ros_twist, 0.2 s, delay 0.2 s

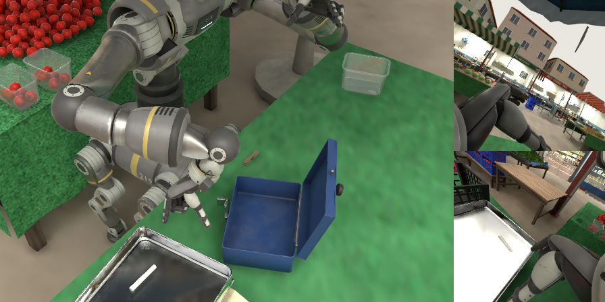R 560 -472 253, 28 -20 -94, -92 -35 -20, 60, tips 13 -11 103, 13 88 104, 5 36 63, -8 33 56, -18 32 50. L 604 -93 577, 36 -92 -14, -89 -30 -34, 81, tips 13 10 103, 18 -89 104, 3 -89 105, -11 -90 102, -24 -88 86. Camera 1052 -976 1129, -44 58 -69, 79 61 0

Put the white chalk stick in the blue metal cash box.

right_twist: {linear: {x: -0.044, y: -0.067, z: -0.032}, angular: {x: -0.27, y: 0.21, z: -0.48}}
right_gripper: {position: 0.060}
right_thumb: {thumb_x: 0.000, thumb_y: 0.000, thumb_z: 0.000}
right_index: {index_x: 0.000, index_y: 0.000, index_z: 0.000}
right_middle: {middle_x: 0.000, middle_y: 0.000, middle_z: 0.000}
right_ring: {ring_x: 0.000, ring_y: 0.000, ring_z: 0.000}
right_little: {little_x: 0.000, little_y: 0.000, little_z: 0.000}
left_twist: {linear: {x: 0.000, y: 0.000, z: 0.000}, angular: {x: 0.00, y: 0.00, z: 0.00}}
left_gripper: {position: 0.081}
left_thumb: {thumb_x: 0.000, thumb_y: 0.000, thumb_z: 0.000}
left_index: {index_x: 0.000, index_y: 0.000, index_z: 0.000}
left_middle: {middle_x: 0.000, middle_y: 0.000, middle_z: 0.000}
left_ring: {ring_x: 0.000, ring_y: 0.000, ring_z: 0.000}
left_little: {little_x: 0.000, little_y: 0.000, little_z: 0.000}
